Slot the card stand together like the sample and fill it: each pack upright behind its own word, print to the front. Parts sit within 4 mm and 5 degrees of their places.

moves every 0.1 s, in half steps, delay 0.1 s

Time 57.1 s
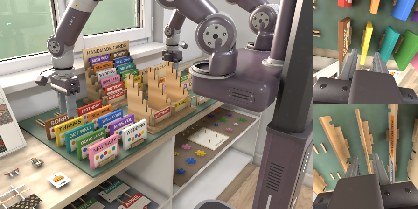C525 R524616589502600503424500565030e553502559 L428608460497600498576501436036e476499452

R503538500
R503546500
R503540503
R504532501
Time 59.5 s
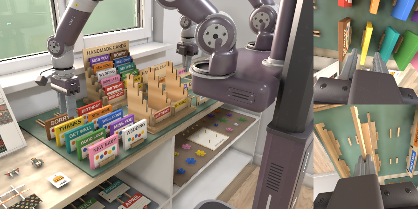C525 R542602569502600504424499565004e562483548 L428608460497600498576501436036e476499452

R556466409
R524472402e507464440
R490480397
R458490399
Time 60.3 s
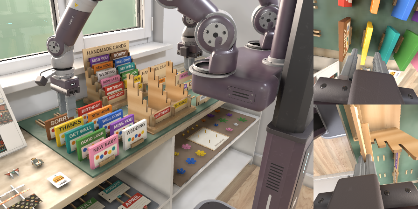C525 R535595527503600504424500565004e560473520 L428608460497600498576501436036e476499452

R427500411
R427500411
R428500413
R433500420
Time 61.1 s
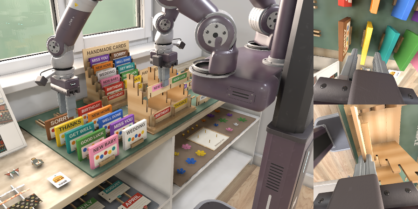C525 R510596499503600503424500565004e549481503 L428608460497600498576501436036e476499452

hold
hold
hold
R499518501
R496540504
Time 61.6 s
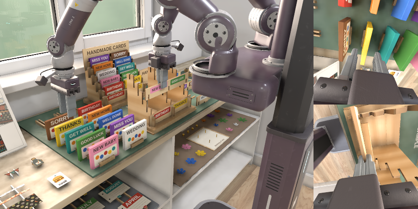C525 R509597499502600503424500565004e547482502 L428608460497600498576501436036e476499452

R499556504
R501560501
R503552500
R503540500
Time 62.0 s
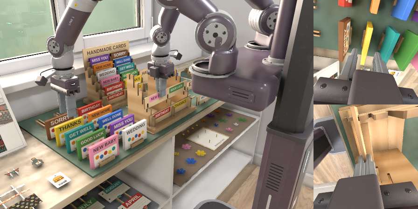C525 R508608499503600503424500565004e542490502 L428608460497600498576501436036e476499452

R503530500
R504524501
R503512500
hold
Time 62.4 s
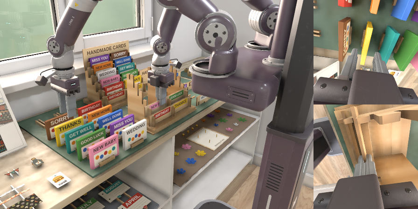C525 R508616499502600503424500565004e539496501 L428608460497600498576501436036e476499452

hold
R503502500500500500518
hold
hold
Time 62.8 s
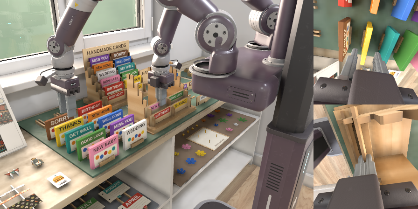C525 R508616499502600503424500565006e538496501 L428608460497600498576501436036e476499452

hold
R503492500
R503472500
R504450498
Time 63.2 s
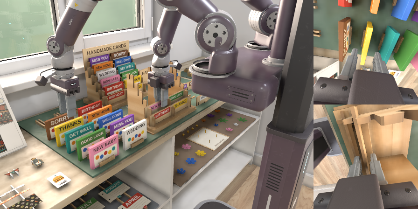C525 R508616499502600503424500565022e538496501 L428608460497600498576501436036e476499452

R513438495
R524440498
R540456522
R556476551500500500500
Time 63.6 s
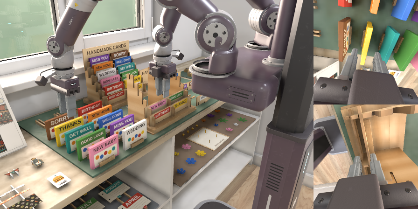C525 R510605499502600503424499565022e544487502 L428608460497600498576501436036e476499452

R566490573
R573498583
R576500586
R577502587
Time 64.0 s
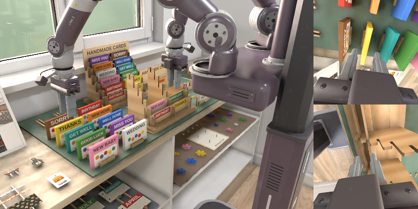C525 R523602512501600502424499565022e551480510 L428608460497600498576501436036e476499452

R579504586
R580506584503500500508
R581510583
R583516581501500499500
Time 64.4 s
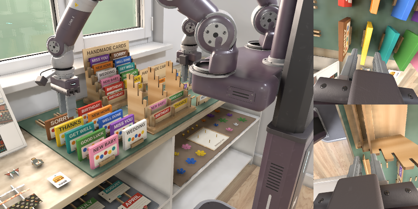C525 R539603530501600502424499565030e556478524 L428608460497600498576501436036e476499452

R584522577
R583526573
R575534563
R561538552
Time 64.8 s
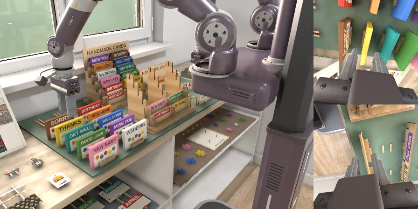C525 R558608547501600502424500565030e568483540 L428608460497600498576501436036e476499452

R538536533
R516530515
R506516506
hold
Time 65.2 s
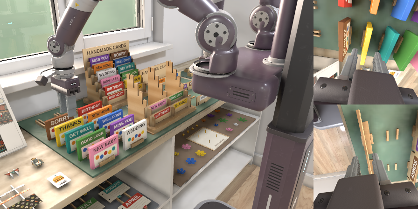C525 R565616553502600502424500565030e572490543 L428608460497600498576501436036e476499452

hold
hold
R501520501
R501542501
